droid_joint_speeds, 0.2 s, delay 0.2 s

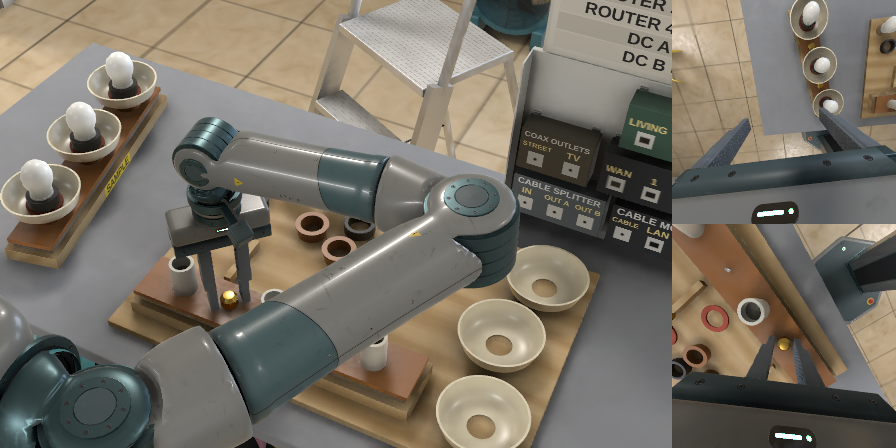R joints 95 35 -94 128 -88 87 49, 456 -119 933, 0 -1 -100, -70 72 -1, 34. L joints -28 135 36 90 129 -89 25, 564 410 1205, 0 0 -100, 0 -100 0, 128. Torso joints 669. Base. Camera -264 -633 1917, 65 31 -70, 43 -90 -1

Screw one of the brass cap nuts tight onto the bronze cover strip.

[-0.03, -0.01, 0.03, 0.01, -0.03, 0.04, -2.03, 0.74, 0.00, 0.00, 0.00, 0.00, 0.00, 0.00, 0.00, 0.00, 0.002, 0.000, 0.000, 0.00]
